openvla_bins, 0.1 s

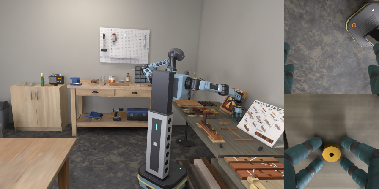R 971 259 2035, -4 98 21, 7 21 -97, 26, tips 18 -21 131, 19 21 131, -19 21 131, -19 -21 131. L 316 -175 2319, -4 98 21, 15 22 -96, 112, tips 18 66 131, 19 -66 131, -19 -66 131, -19 66 131. Base. Camera 660, 4 -98 -21

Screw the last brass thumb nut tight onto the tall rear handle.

128 128 128 128 128 128 62 128 128 128 128 128 128 128 128 128 128 128 128 128 128 128 128 128 128 254 128 128 128 128 128 128 128 128 128 128 128 128 128 128 128
